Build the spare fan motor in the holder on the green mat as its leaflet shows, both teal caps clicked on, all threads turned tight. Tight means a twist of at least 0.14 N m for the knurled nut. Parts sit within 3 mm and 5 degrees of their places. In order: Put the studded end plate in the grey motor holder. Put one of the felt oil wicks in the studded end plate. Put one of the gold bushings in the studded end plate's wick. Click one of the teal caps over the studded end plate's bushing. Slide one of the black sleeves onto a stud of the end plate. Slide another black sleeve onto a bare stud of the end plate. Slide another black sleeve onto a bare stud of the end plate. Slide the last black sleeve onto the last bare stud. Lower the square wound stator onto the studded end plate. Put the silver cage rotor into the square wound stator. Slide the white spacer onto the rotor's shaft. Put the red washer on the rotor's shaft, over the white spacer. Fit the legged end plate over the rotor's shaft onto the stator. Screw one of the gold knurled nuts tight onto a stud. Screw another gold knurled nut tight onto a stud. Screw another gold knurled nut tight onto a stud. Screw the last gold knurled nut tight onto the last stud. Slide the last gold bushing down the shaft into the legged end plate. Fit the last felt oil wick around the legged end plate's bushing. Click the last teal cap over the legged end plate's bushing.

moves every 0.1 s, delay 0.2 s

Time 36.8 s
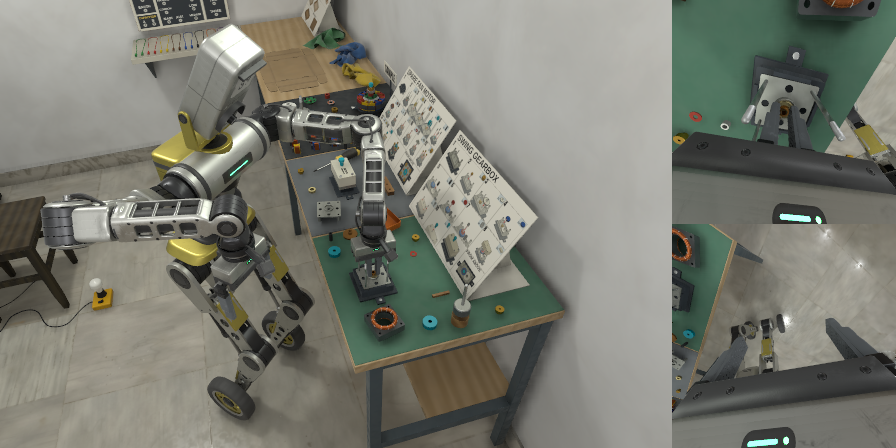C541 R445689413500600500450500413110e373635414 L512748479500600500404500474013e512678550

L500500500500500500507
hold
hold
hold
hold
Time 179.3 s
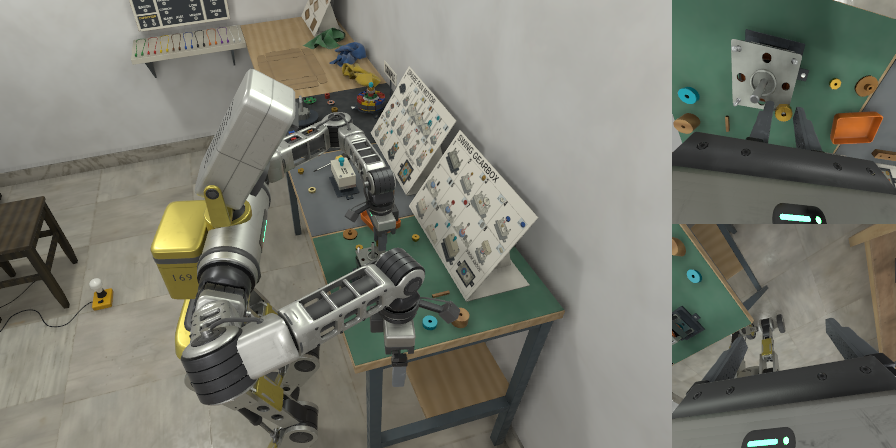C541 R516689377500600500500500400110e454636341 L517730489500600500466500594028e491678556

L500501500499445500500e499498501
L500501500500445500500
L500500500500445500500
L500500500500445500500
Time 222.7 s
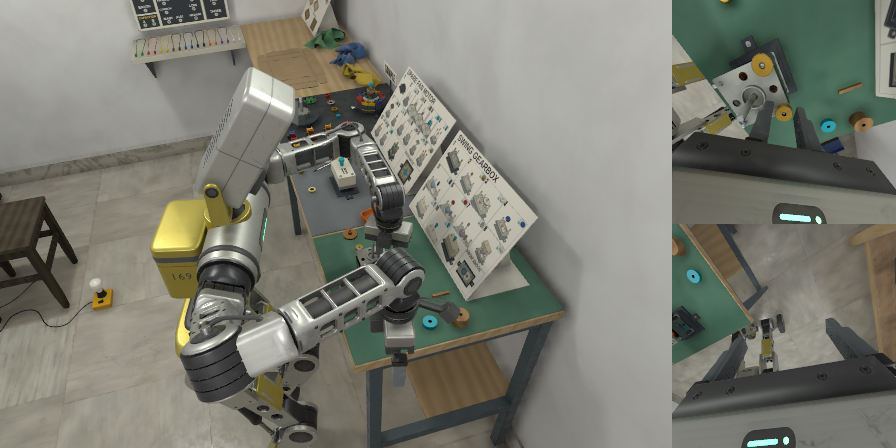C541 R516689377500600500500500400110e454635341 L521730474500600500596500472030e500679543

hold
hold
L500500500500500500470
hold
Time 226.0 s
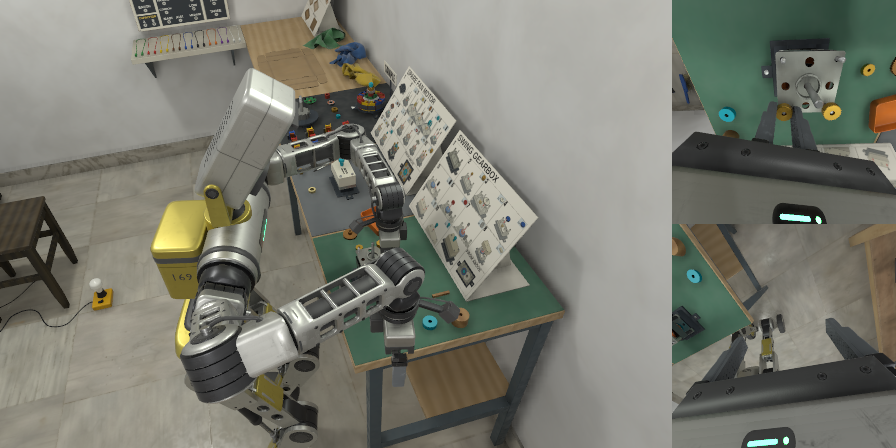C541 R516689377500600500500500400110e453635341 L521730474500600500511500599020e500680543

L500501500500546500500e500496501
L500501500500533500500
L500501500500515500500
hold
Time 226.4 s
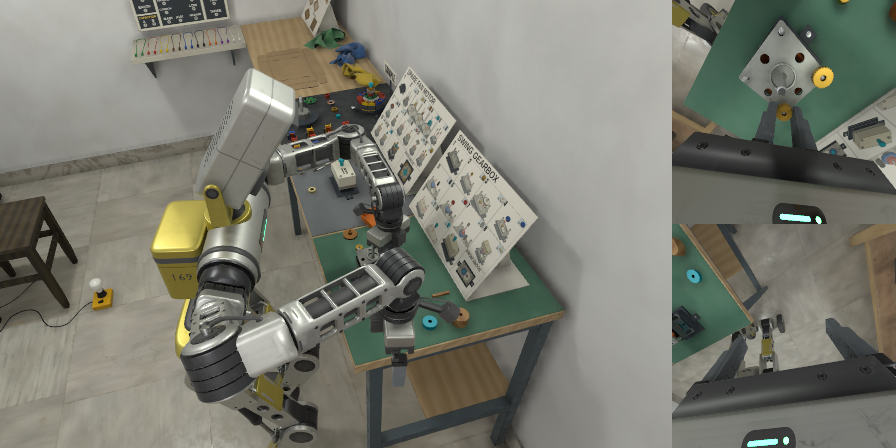C541 R516689377500600500500500400110e453635341 L521730474500600500578500563020e500680543

hold
L500501500500500500510
L500501500500500500508
hold
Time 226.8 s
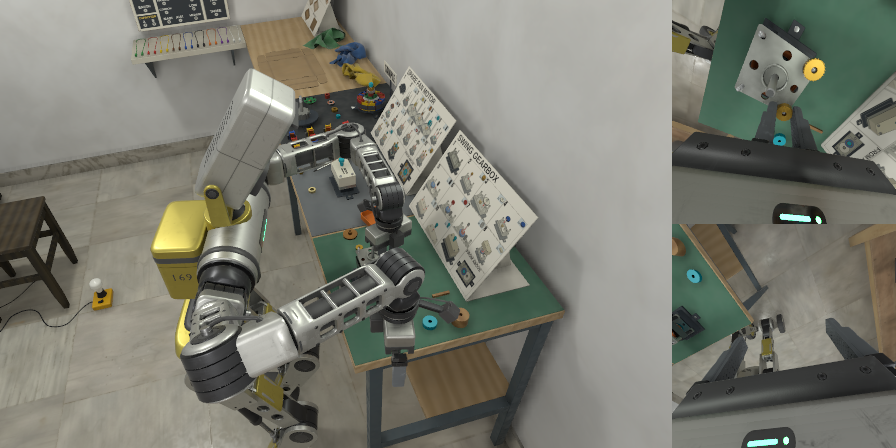C541 R516689377500600500500500400110e453635341 L521730474500600500585500552020e500680543

hold
L500499500500496500500
L500499500500481500500
L500500500500464500500
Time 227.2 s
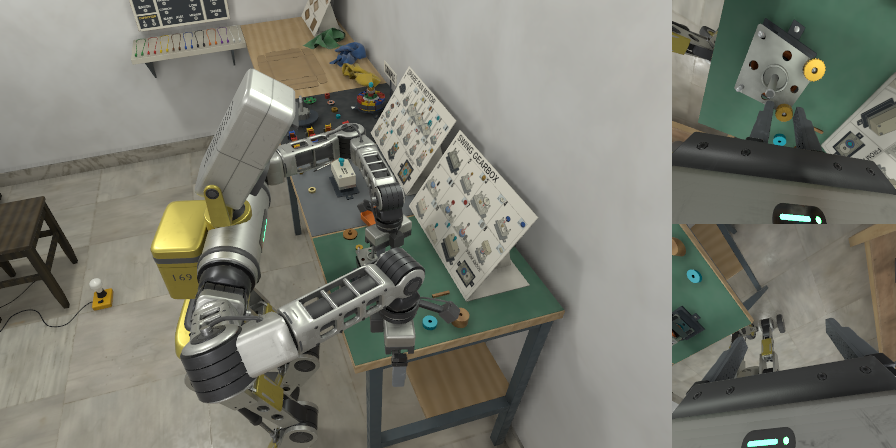C541 R516689377500600500500500400110e453635341 L521730474500600500586500552028e500680543

L500500500500452500500
L500500500500446500500
L500500500500443500500
L500500500500442500500
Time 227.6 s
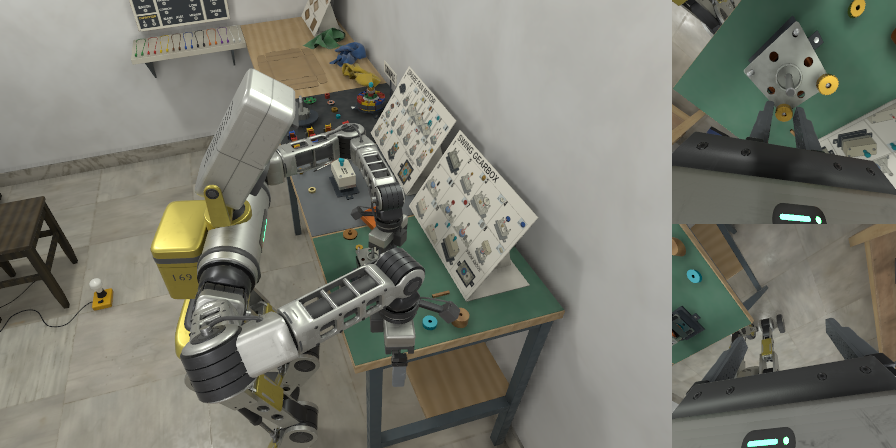C541 R516689377500600500500500400110e453635341 L521730474500600500551500586028e500680543

L500500500500442500500
L500500500500442500500
L500500500500442500500
L500500500500442500500e500497501
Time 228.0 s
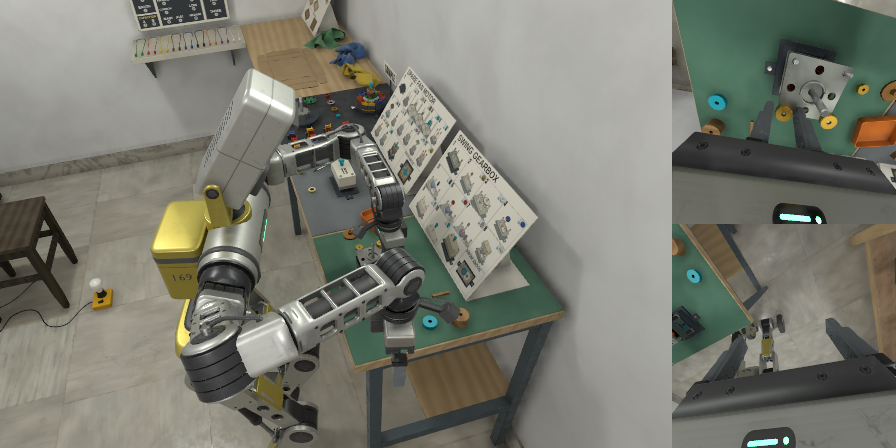C541 R516689377500600500500500400110e453635341 L521730474500600500467500594028e500680542

L500500500499442500500
L500500500500442500500
L500500500500442500500
L500500500500442500500
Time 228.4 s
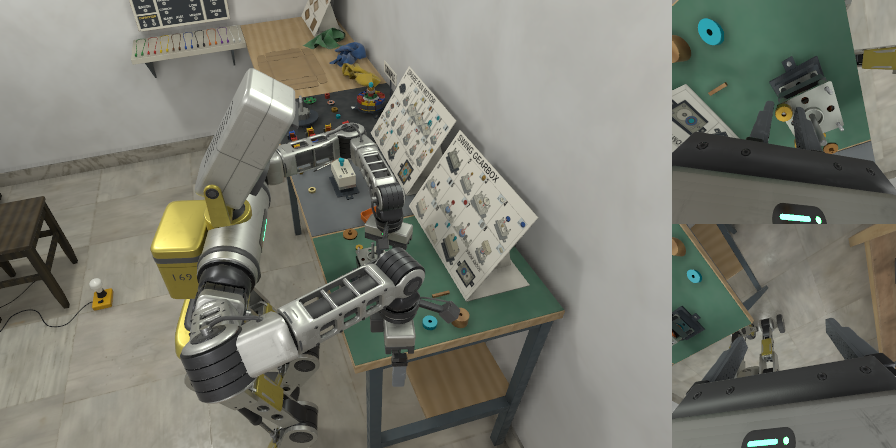C541 R516689377500600500500500400110e453635341 L521730474500600500410500544028e500680543

L500500500500442500500
L500500500500442500500
L500500500500442500500e500498501
L500500500500443500500
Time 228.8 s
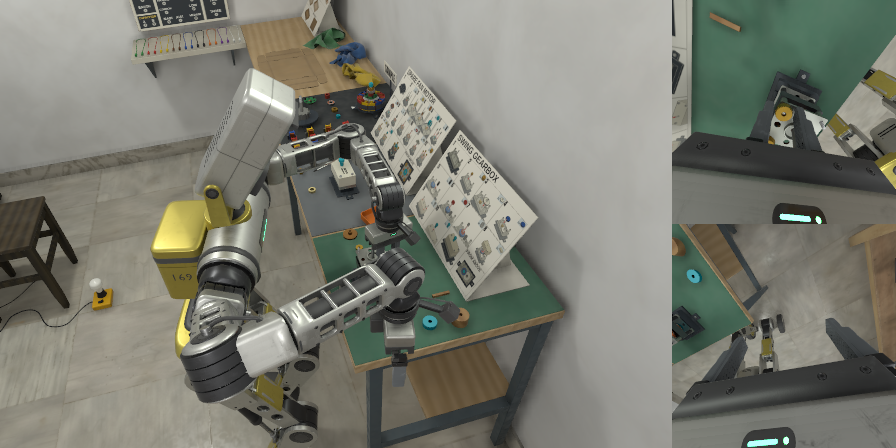C541 R516689377500600500500500400110e453635341 L521730474500600500414500448028e500680543

L500500500500443500500
L500500500500442500500
L500500500500442500500
L500500500501442500500
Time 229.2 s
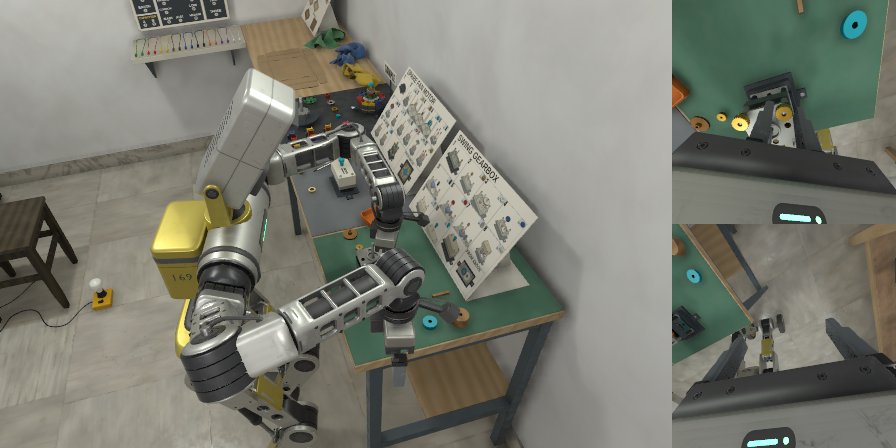C541 R516689377500600500500500400110e453635341 L521730474500600500485500401028e500680543

L500500500501442500500e501497499
L500500500500443500500
L500500500500448500500
L500500500500457500500
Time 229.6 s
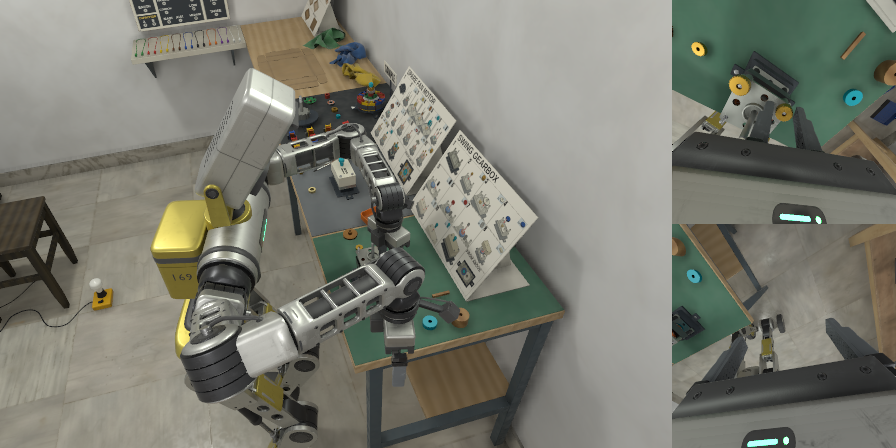C541 R516689377500600500500500400110e453635341 L521730474500600500567500426028e500679542

L500500500500475500500
hold
L500500500500499500500
hold
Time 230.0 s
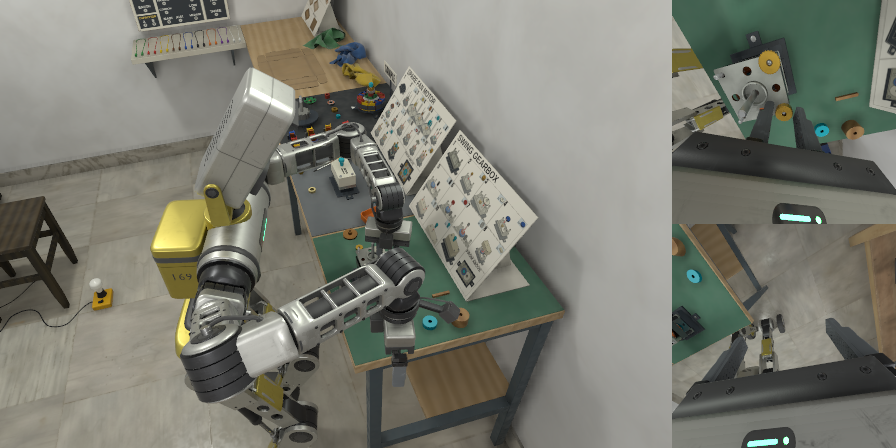C541 R516689377500600500500500400110e454635341 L521730474500600500598500479028e500679542

L500500500500500500471
hold
hold
hold
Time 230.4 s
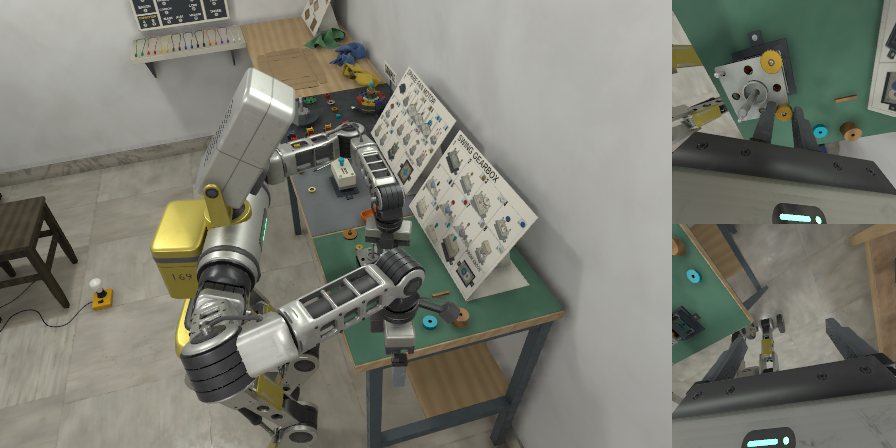C541 R516689377500600500500500400110e454635341 L521730474500600500598500480021e500679542

L500500500500503500500
L500500500500518500500
L500500500500534500500
L500500500500546500500
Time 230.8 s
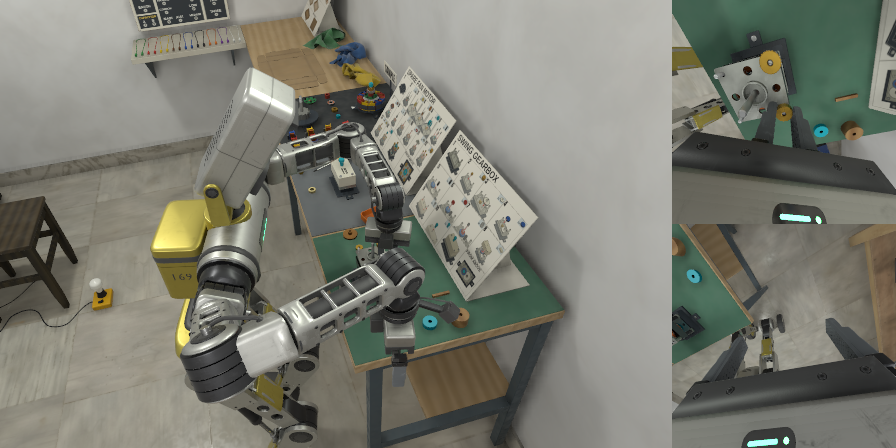C541 R516689377500600500500500400110e454635341 L521730474500600500597500475021e500679542

L500500500500553501500
L500500500500555501500e501498500
L500500500500556500500
L500500500500556500500
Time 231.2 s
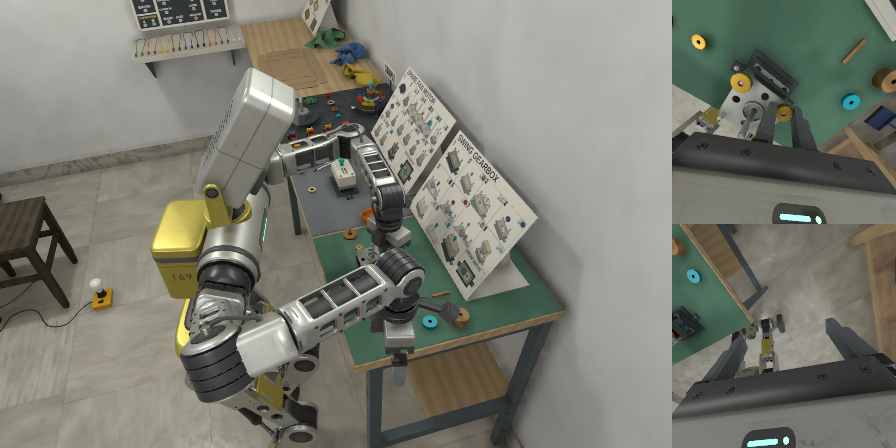C541 R516689377500600500500500400110e454635341 L521730474500600500556500417021e500680542

L500500500500556500500
L500500500499556500500
L500500500499556500500
L500500500500556500500
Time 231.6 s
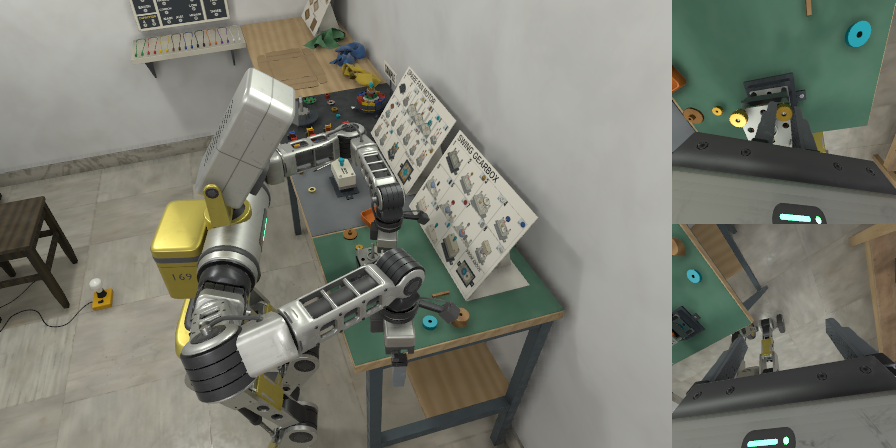C541 R516689377500600500500500400110e454635341 L521730474500600500474500403021e500679542

L500500500500556500500
L500500500500555500500
L500500500500555500500
L500501500500556500500e500497501
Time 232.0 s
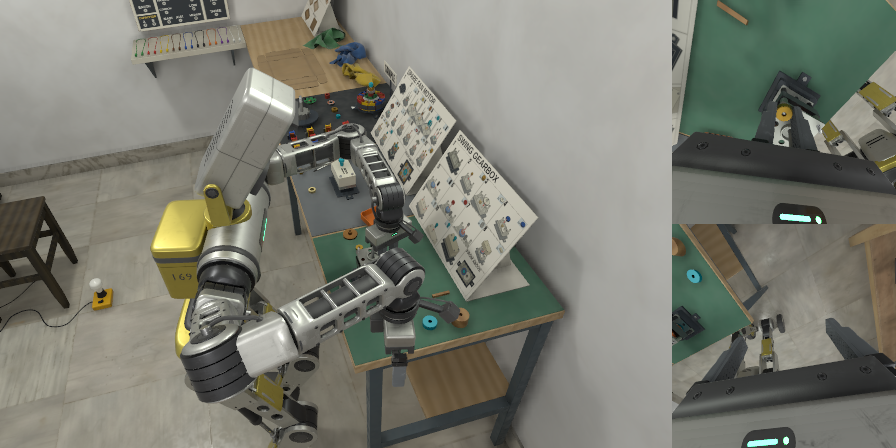C541 R516689377500600500500500400110e454635341 L521730474500600500410500456021e500680542

L500501500500556500500
L500501500500556500500
L500501500500556500500
L500501500500556500500
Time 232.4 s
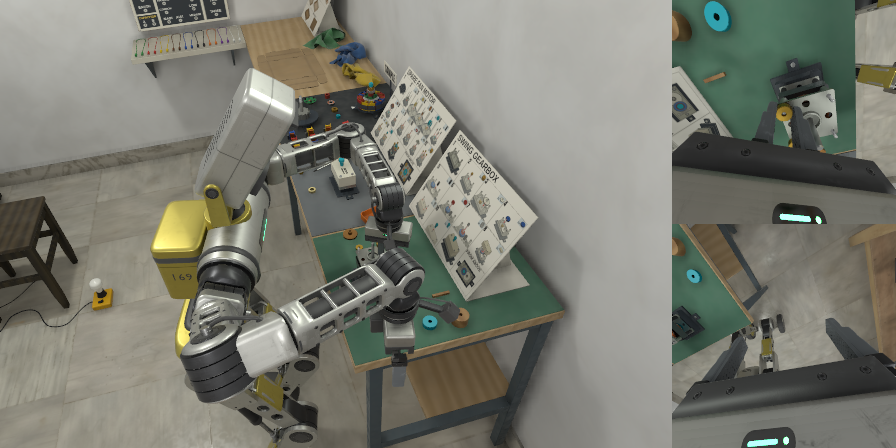C541 R516689377500600500500500400110e454635341 L521730474500600500408500538021e500679542

L500500500500556501500
L500500500500556501500
L500500500500555500500
L500500500500551500500
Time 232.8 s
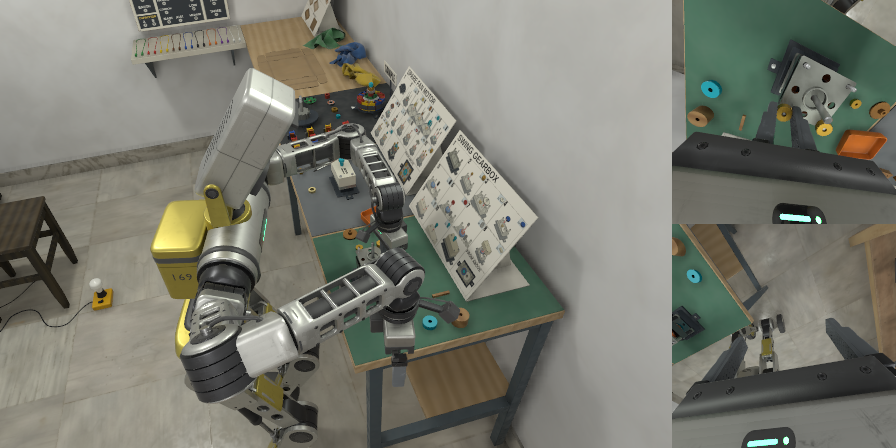C541 R516689377500600500500500400110e453635341 L521730474500600500468500595020e500680542

L500500500500543500500
L500500500500526500500
hold
hold
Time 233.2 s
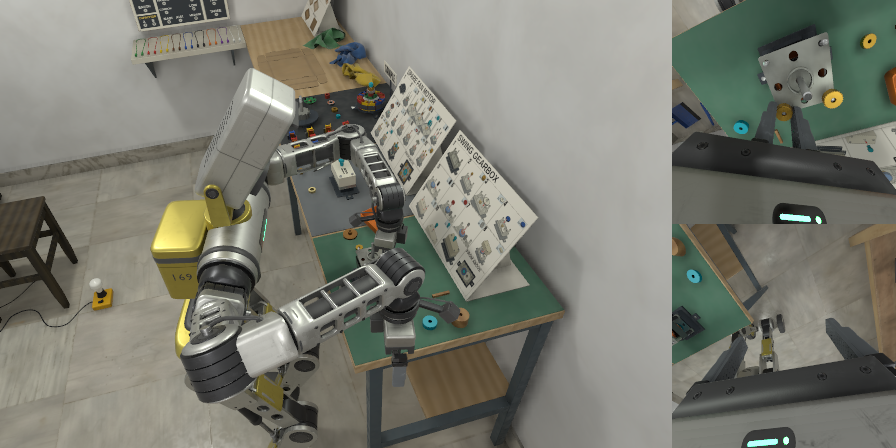C541 R516689377500600500500500400110e453635341 L522730474500600500531500595021e500680542

hold
L500500500500508500500
L500500500500515500500
L500500500500511500500
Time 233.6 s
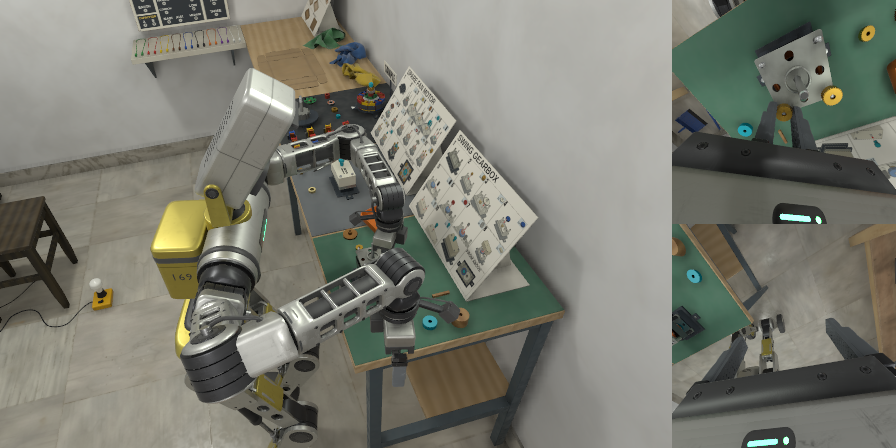C541 R516689377500600500500500400110e453635341 L521730474500600500539500592021e500681542

L500500500500504500500
hold
hold
L500500500500501500510
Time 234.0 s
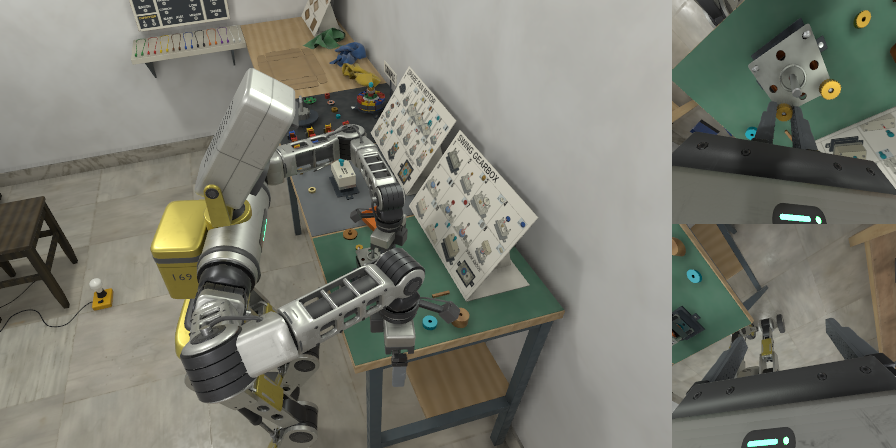C541 R516689377500600500500500400110e453635341 L521730474500600500550500586021e500681542

L500500500500501500507
hold
hold
hold
hold
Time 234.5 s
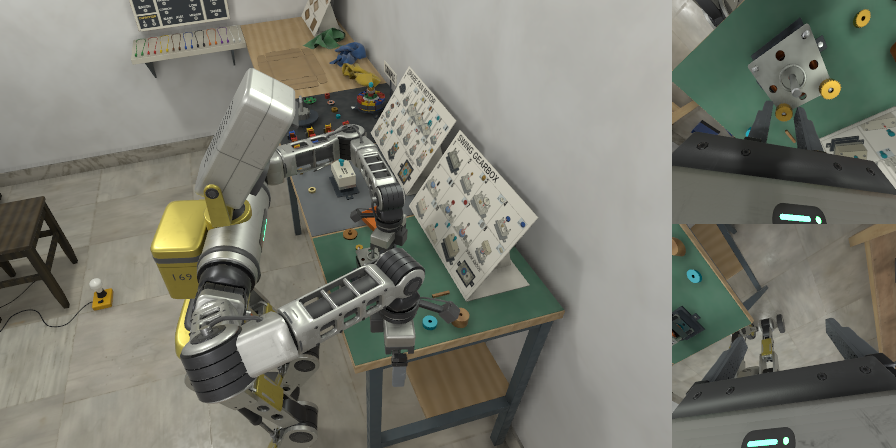C541 R516689377500600500500500400110e453635341 L521730474500600500551500586031e500681542

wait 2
L500490500
L502481502500498500500
L514478508500491500500
L526481515500483500500
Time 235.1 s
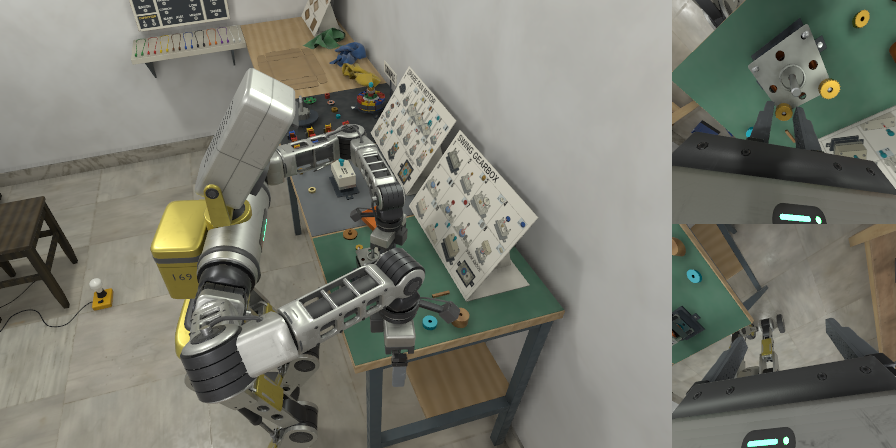C541 R516689377500600500500500400110e453635341 L521728474500600500551500586028e500680542

L533495520500476500500e497495506
L533510524500473500500e496502508
L521517526500472500500e494506512
L505518527500471500500
